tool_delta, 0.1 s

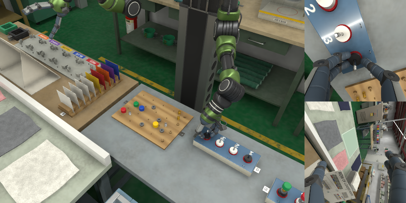R -480 495 994, -71 44 -55, -35 -90 -27, 126, tips 0 -75 146, 12 74 147, -12 74 147. L 223 851 683, 0 100 -1, -91 0 -40, 22, tips 0 21 146, 12 -18 147, -12 -19 147. Base. Camera 897, -1 69 72, 100 1 0

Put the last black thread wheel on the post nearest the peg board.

R500500500i500500500m500500500 L500500500500500500503t500502499i500497500m500497500
